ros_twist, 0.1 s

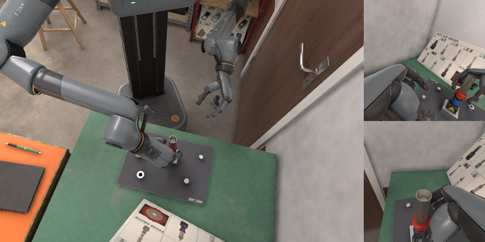R 522 -73 124, -30 41 -86, 88 46 -9, 29, tips 16 15 123, 26 77 125, 6 44 74, -13 40 66. L 433 81 167, 24 -75 -61, -95 -30 0, 28, tips 17 -16 123, 26 -76 125, 6 -44 74, -13 -40 66. Camera 744 -187 864, -37 22 -90, 33 94 10

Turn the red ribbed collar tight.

right_twist: {linear: {x: 0.008, y: 0.009, z: 0.001}, angular: {x: 0.02, y: 0.00, z: 1.63}}
right_gripper: {position: 0.029}
right_thumb: {thumb_x: 0.000, thumb_y: 0.000, thumb_z: 0.000}
right_index: {index_x: 0.000, index_y: 0.000, index_z: 0.000}
right_middle: {middle_x: 0.000, middle_y: 0.000, middle_z: 0.000}
right_ring: {ring_x: 0.000, ring_y: 0.000, ring_z: 0.000}
left_twist: {linear: {x: 0.000, y: 0.000, z: 0.000}, angular: {x: 0.00, y: 0.00, z: 0.00}}
left_gripper: {position: 0.028}
left_thumb: {thumb_x: 0.000, thumb_y: 0.000, thumb_z: 0.000}
left_index: {index_x: 0.000, index_y: 0.000, index_z: 0.000}
left_middle: {middle_x: 0.000, middle_y: 0.000, middle_z: 0.000}
left_ring: {ring_x: 0.000, ring_y: 0.000, ring_z: 0.000}
